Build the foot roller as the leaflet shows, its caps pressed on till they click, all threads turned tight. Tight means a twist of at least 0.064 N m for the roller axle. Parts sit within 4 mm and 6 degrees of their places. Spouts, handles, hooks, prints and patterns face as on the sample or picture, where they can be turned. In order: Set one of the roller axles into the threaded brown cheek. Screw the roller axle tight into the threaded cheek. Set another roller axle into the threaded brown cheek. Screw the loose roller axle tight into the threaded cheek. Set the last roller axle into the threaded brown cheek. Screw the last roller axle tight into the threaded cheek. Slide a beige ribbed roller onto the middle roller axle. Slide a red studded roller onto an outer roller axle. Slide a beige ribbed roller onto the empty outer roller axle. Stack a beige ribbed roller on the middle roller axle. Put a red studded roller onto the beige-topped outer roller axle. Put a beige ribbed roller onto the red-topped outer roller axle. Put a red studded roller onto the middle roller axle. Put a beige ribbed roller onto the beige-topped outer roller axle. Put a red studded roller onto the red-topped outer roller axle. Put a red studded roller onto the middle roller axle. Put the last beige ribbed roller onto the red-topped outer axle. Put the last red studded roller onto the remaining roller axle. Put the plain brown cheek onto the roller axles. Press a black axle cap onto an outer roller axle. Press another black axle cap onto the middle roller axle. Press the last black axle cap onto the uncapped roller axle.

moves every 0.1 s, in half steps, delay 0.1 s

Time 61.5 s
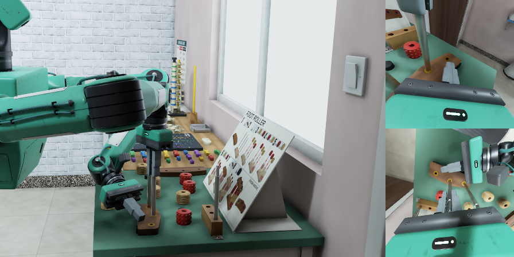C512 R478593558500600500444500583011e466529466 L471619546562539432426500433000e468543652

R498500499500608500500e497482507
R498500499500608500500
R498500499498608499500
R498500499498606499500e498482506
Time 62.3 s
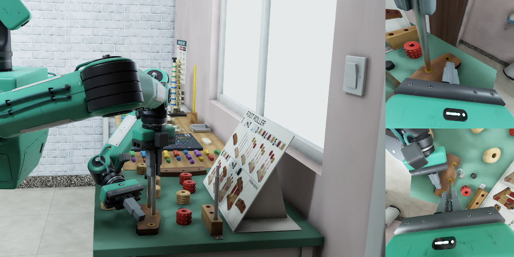C512 R478593558500600501581499558011e465522467 L471619546562539432426500433000e468543652

R497500497497608501500
R497500497497608501500e496476511
R497500497497608501500
R497500497497608501500
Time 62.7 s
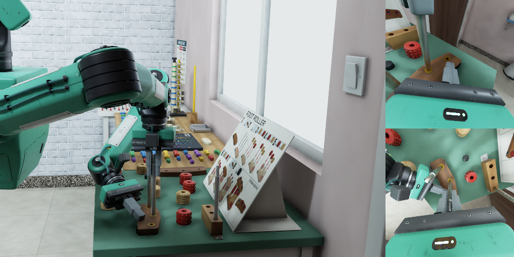C512 R478593558501600501599500484011e463517469 L471619546562539431426500433000e468543652

R497500497499608502500e493474512
R496500499499608502500
R496500499499608502500
R496500499499608502500
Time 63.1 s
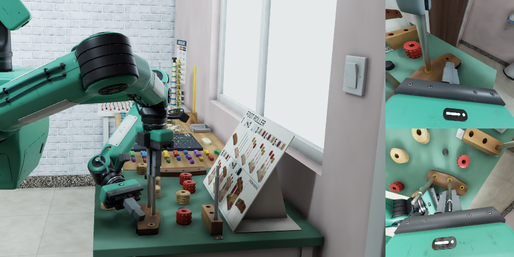C512 R478593558501600501559500419011e462511470 L471619546562539431426500433000e468543652

R496500499499608502500e492470516
R496500499497608501500
R496500499497608501500
R496500499497608501500
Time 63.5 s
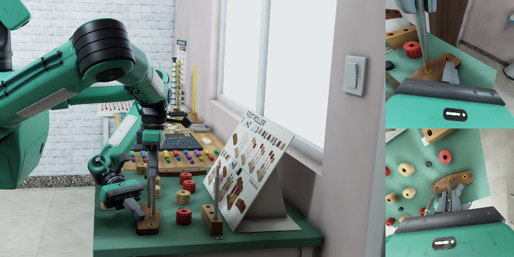C512 R478593558500600501485501401011e460505473 L471619546562539432426500433000e468543652

R496500500497608501500e489466524
R496500500497608501500
R496500500497606501500
R496500500497590501500
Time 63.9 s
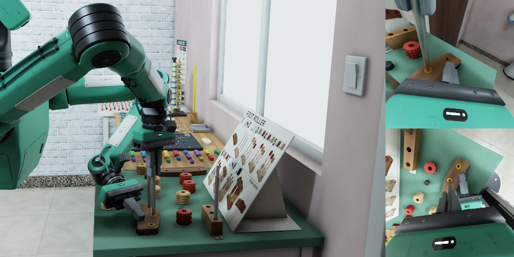C512 R478593558500600501420501441011e457499476 L471619546562539431426500433000e468543652

R496500500497568501500
R496500500497540501500
R496500500497516501500
hold
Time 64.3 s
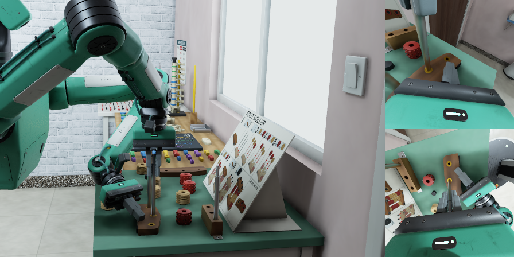C512 R478593558501600501401501487011e455494479 L471619546562539431426500433000e468543652

hold
R500498500500500500500
hold
hold
R497498501
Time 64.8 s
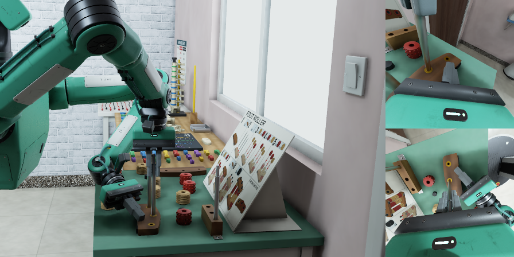C512 R478593558501600501401501489011e454494479 L471619546562539431426500433000e468543652

hold
R497498501497486501510
R496500500497466501500
R496500500499440502500
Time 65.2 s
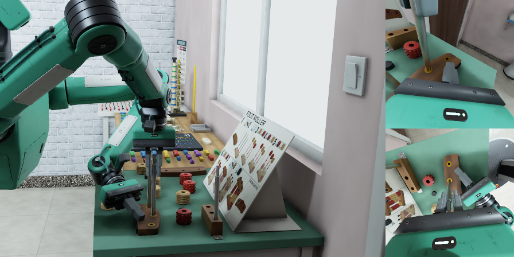C512 R478593558501600500402501483021e455494479 L471619546562539432426500433000e468543652

R498500499499414502500
R500500500500398500500
R500500500500392500500
R498500499500392500500e515534484
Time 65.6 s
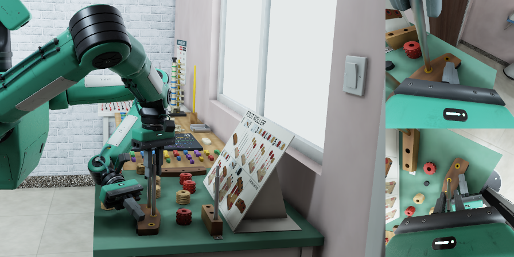C512 R478593558500600500430500428021e458500476 L471619546562539432426500433000e468543652

R500500500500392500500
R500498500500392500500
R500500500500390500500e511532489
R499500502500392500500
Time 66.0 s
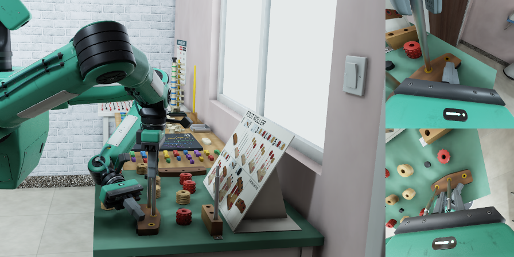C512 R478593558500600500501500400021e460507472 L471619546562539432426500433000e468543652

R497500501500392500500
R498498499500392500500e510528491
R500498500500392500500
R500500500499392502500
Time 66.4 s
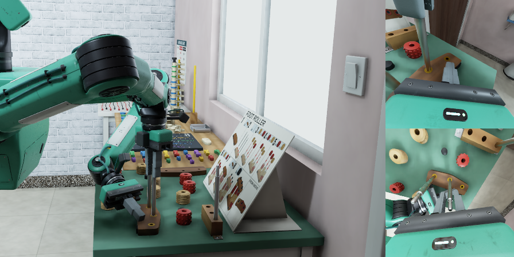C512 R478593558501600500572500430021e462513470 L471619546562539432426500433000e468543652

R499500502499392502500e508526495
R498500499500392500500
R498498499500392500500
R498500499500392500500e507522494
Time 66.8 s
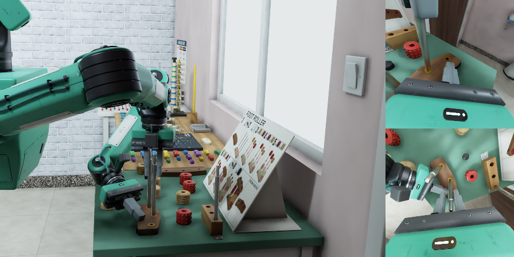C512 R478593558500600500600500501021e464518469 L471619546562539432426500433000e468543652

R499500502500392500500
R499498502499392502500
R500498500499392502500e505522498
R500500500500392500500
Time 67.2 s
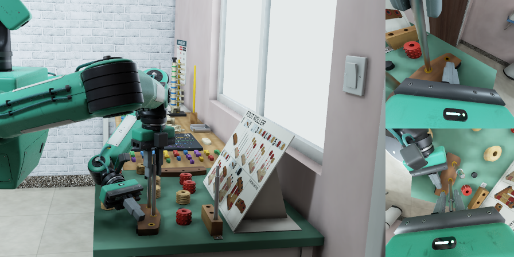C512 R478593558500600500570500571021e465523468 L471619546562539432426500433000e468543652

R498500499500392500500
R498498499500392500500e504518500
R500500500499392502500
R499498502500392500500
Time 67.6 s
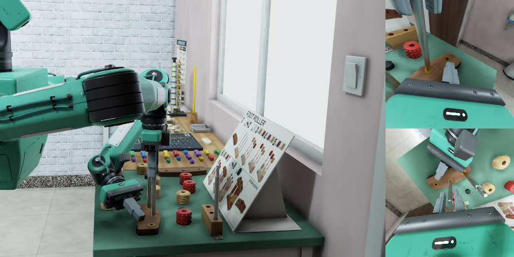C512 R478593558500600500500500600021e466527467 L471619546562539432426500433000e468543652

R499500502500392500500e504516500
R498500499500404500500
R498498499500424500500
R498498499500464500479
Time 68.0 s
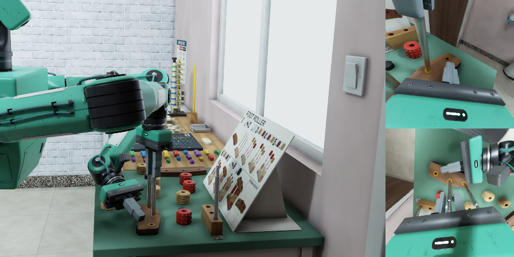C512 R478593558500600500439500579021e467530466 L471619546562539432426500433000e468543652

R500500500500510500500
R499500502500554500500
R499500502500586500500e498484506
R497500501500602500500
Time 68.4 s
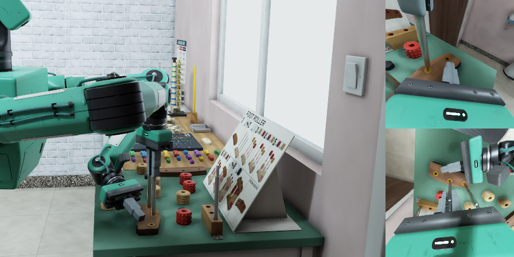C512 R478593558500600500445500584011e467531466 L471619546562539432426500433000e468543652

R497500501498608499500
R500500500498608499500e498482506
R498500499500608500500
R499500497498608499500
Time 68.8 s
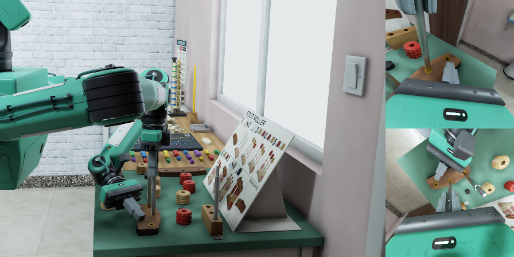C512 R478593558500600500520500598011e466527467 L471619546562539432426500433000e468543652

R499500497498608499500e497480503
R499500497498608499500
R499500497498608499500e496478505
R497500497498608499500
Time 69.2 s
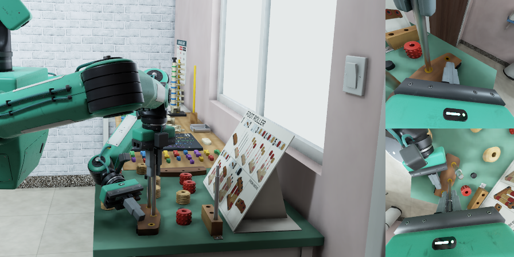C512 R478593559500600501577499564011e465523468 L471619546562539432426500433000e468543652

R498500495498608499500e495478507
R498500495498608499500
R498500495499608502500e495476509
R498502495499608502500
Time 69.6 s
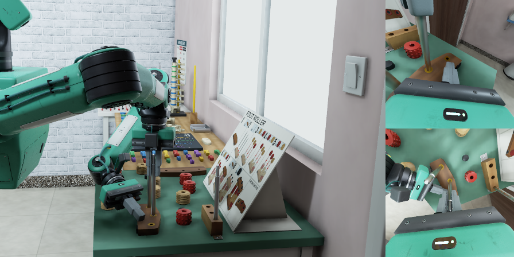C512 R478593559501600501598499482011e464518469 L471619546562539431426500433000e468543652

R495502496499608502500
R495502496499608502500e494478510
R495502496499608502500
R495502496499608502500
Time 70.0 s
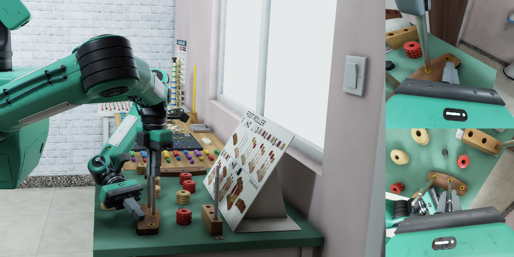C512 R478593558501600501565500424011e462513470 L471619546562539431426500433000e468543652

R494502498499608502500e492474514
R496502499499608502500
R496502499499608502500
R496502499499608502500e492470521
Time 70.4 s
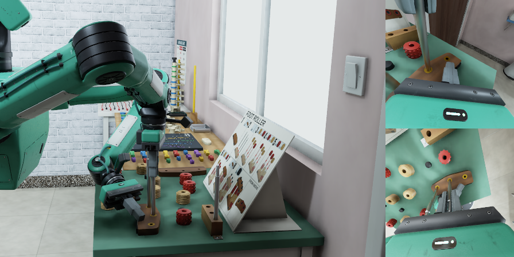C512 R478593558501600501483501401011e460507472 L471619546562539431426500433000e468543652

R496502500497608501500
R496502500497608501500
R496502500497608501500
R495502502497596501500
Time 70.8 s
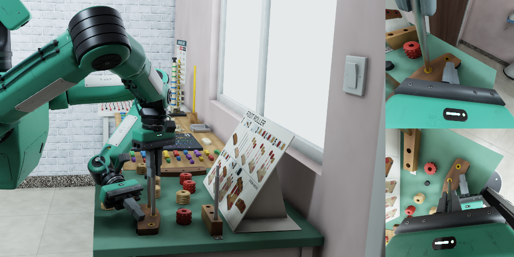C512 R478593558501600501419501442011e458501475 L471619546562539431426500433000e468543652

R495502502497576501500e490472526
R495502502497548501500
R495502502497522501500
hold
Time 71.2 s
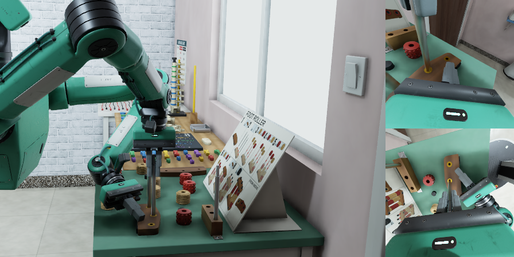C512 R478593558501600501401501486011e455495478 L471619546562539431426500433000e468543652

hold
R499498502500500500500
hold
hold
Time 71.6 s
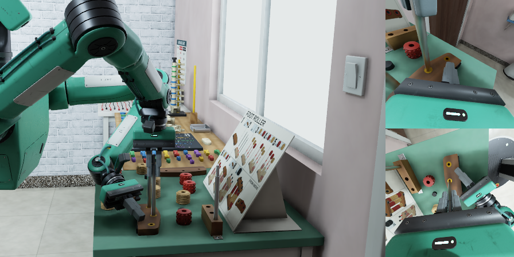C512 R478593558501600501401501488011e455495479 L471619546562539432426500433000e468543652

R497498501
R498498499500500500500
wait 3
R497498501500494500510
R497500501497474501500
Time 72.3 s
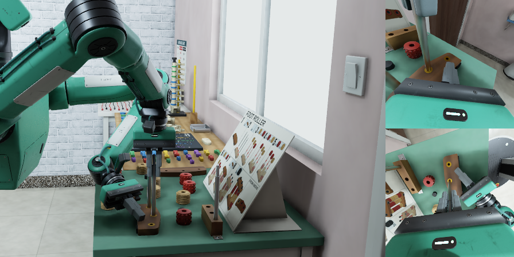C512 R478593558501600501401501488011e455495478 L471619546562539432426500433000e468543652

R495500502497452501500
R497502503499424502500
R497500501502402501500
R500500500502392501500
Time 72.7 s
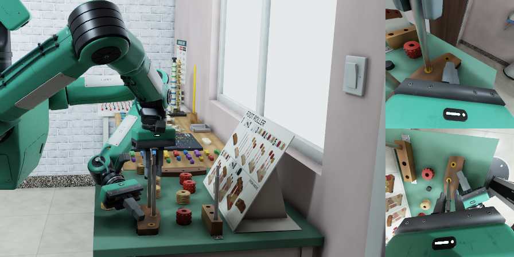C512 R478593558500600500414500448021e457498477 L471619546562539432426500433000e468543652

R498500499500390500500e515534484
R500500500500390500500
R500498500500390500500
R498498499500388500500e511532489
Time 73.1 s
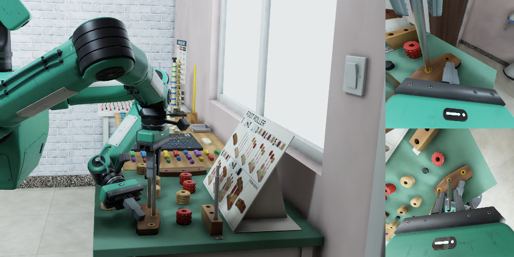C512 R478593558500600500477500403021e460506473 L471619546562539432426500433000e468543652

R498500499500390500500
R499500502500390500500
R500500500500390500500e510528491
R500498500500388500500
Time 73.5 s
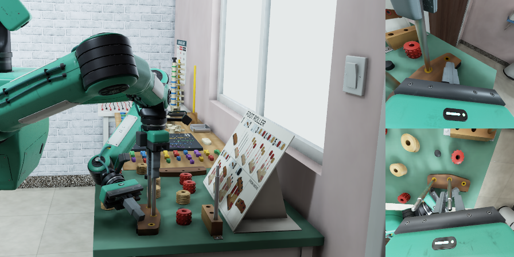C512 R478593558500600500553500415021e462512471 L471619546562539432426500433000e468543652

R498498499500388500500
R499500502500388500500e508526495
R500500500499390502500
R499500502499390502500
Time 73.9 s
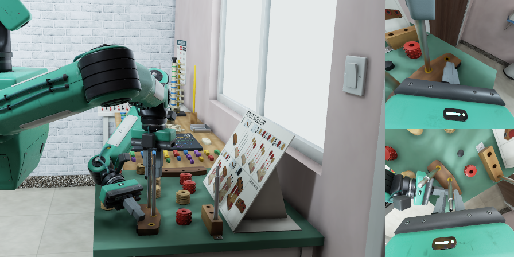C512 R478593558501600500598499480021e464517469 L471619546562539432426500433000e468543652

R498500499500390500500e507526494
R498500499500390500500
R498498499500390500500e504518495
R499498502499388502500
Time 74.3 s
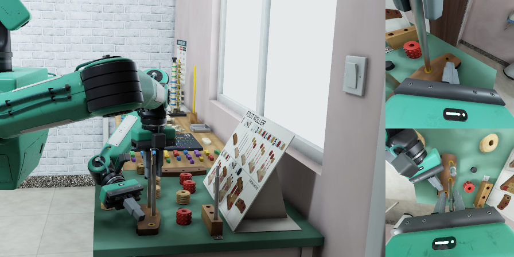C512 R478593558500600500583500556021e465522468 L471619546562539432426500433000e468543652

R499498502499388502500
R500500500500390500500e504520495
R500500500500390500500
R498498499500390500500
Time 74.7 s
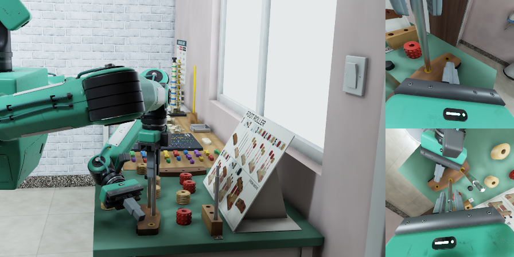C512 R478593558501600500517500598021e466526467 L471619546562539432426500433000e468543652

R500498500499390502500e504518500
R500500500499390502500
R499500502500392500500
R497500501500412500500e503512499
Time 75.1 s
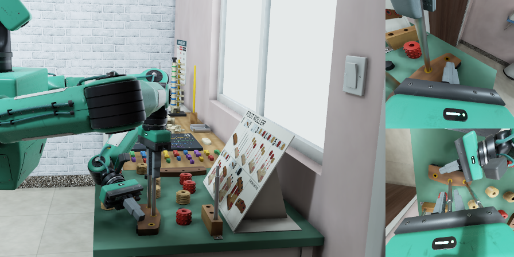C512 R478593558500600500442500581021e467530466 L471619546562539432426500433000e468543652

R498500499500440500486
R498498499500488500500
R498498499500534500500
R497498501500576500500
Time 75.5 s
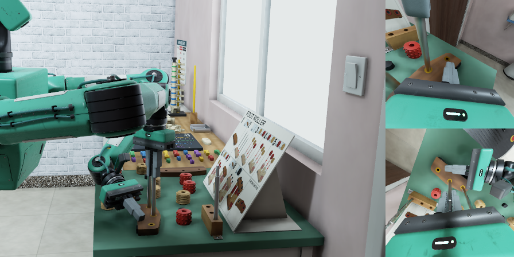C512 R478593558500600500421500562011e467532466 L471619546562539432426500433000e468543652

R497498501500600500500e498482506
R497498501500612500500
R498498499498614499500
R500500500498614499500e498482506
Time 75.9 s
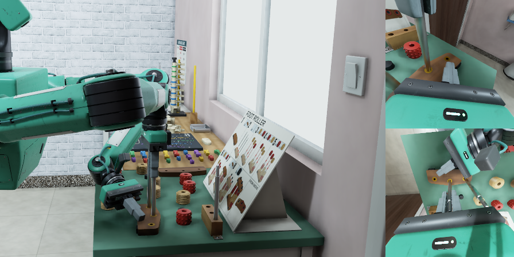C512 R478593558500600500481500598011e466529466 L471619546562539432426500433000e468543652

R500500500500614500500
R499498497498614499500
R499498497498614499500e496478505
R499500497498612499500
